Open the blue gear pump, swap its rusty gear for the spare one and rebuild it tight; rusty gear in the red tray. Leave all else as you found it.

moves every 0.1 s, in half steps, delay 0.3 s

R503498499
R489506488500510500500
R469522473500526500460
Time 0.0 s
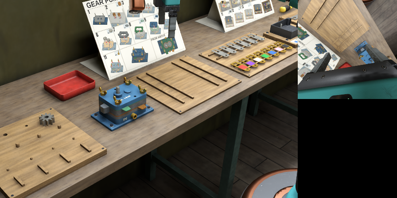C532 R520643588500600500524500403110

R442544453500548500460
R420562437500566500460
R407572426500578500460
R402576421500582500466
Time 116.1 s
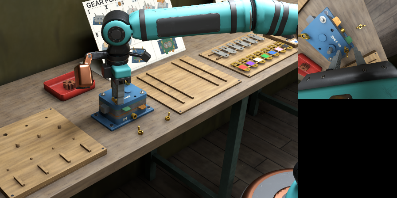C532 R483678532500600500537500407038

R501498458
R477500456
R456500468
R446500486
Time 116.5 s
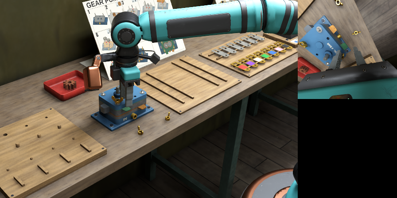C532 R489678528500600500537500407038

R454498510500500500500
R471498530
R502496543
R528496543
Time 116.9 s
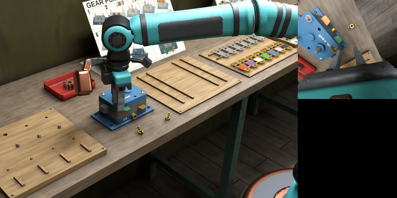C532 R482679524500600500537500407038

R549496529
R559498514
R550498489
R534498469
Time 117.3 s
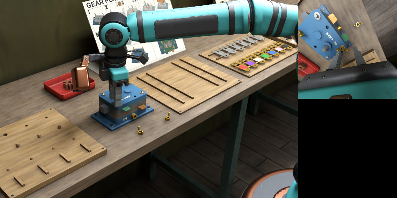C532 R482679530500600500537500407038

R502500456
R477498456
R454498468
R446500486
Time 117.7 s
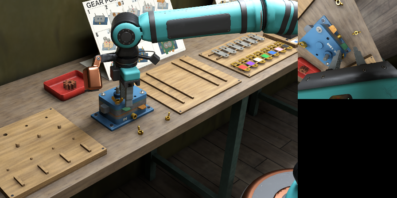C532 R489679529500600500537500407038

R454500510
R473498531
R502496543
R528496543
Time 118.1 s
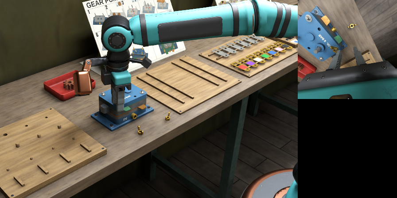C532 R481679524500600500537500407038

R549496529
R559498512
R551498488
R532498469
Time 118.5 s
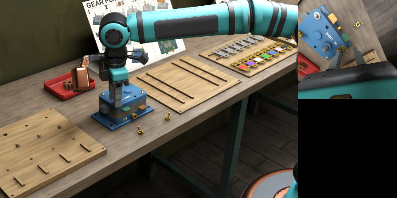C532 R483679531500600500537500407038

R501500458
R477498456
R456498468
R446498486
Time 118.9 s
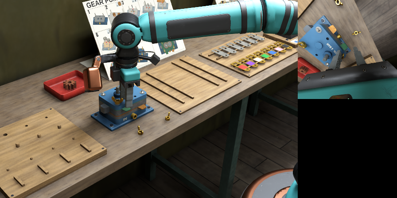C532 R489679529500600500537500407038

R454498512
R473498531
R502498543
R528498543
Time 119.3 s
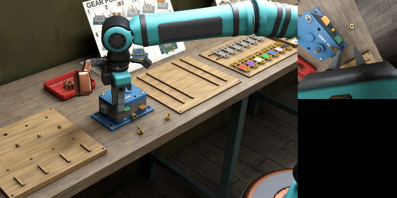C532 R481679524500600500537500407038

R549498529
R559498512
R551496488
R532498469
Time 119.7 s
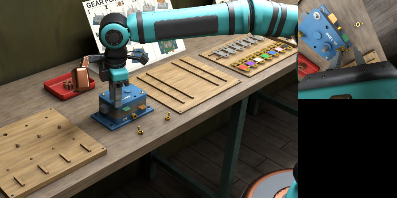C532 R482679530500600500537500407038

R502500456
R475500456
R453498469
R446496486
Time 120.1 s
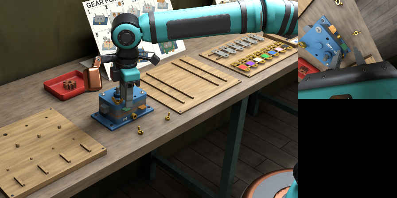C532 R489679529500600500537500407038

R459484497
R481470506
R505470535
R516478565
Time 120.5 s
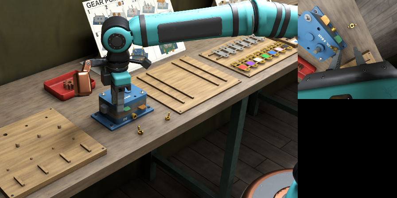C532 R481679524500600500537500407038

R517490563
hold
hold
hold
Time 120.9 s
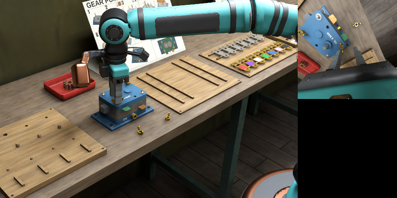C532 R481675530500600500537500407038

hold
R503510499500500500496
R503522499
R503532499
R503534499
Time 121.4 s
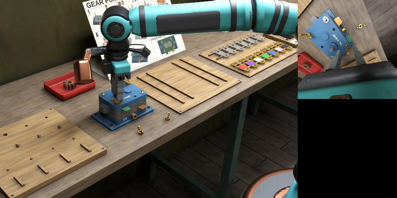C532 R482675533500600500537500407038

R503524499
hold
hold
hold
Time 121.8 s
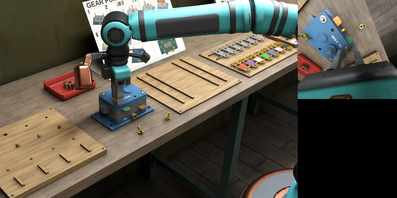C532 R482680533500600500537500407034

R502498501500500500466
hold
hold
R503496499
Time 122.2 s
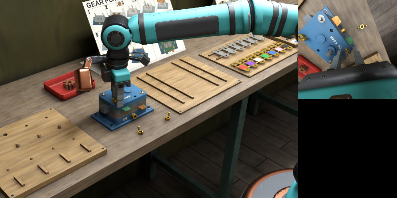C532 R482682533500600500537500407034

hold
hold
R503496499500522500500
R503496499502560501500
R503496499502594501500
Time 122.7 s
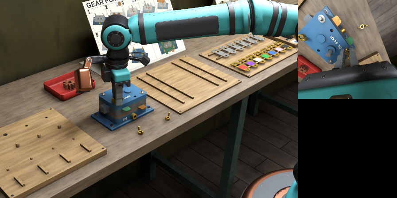C532 R482682533500600500537500407015

R503496499500614500500
R503496499500620500500
R503496499500620500500
R503496499500620500500
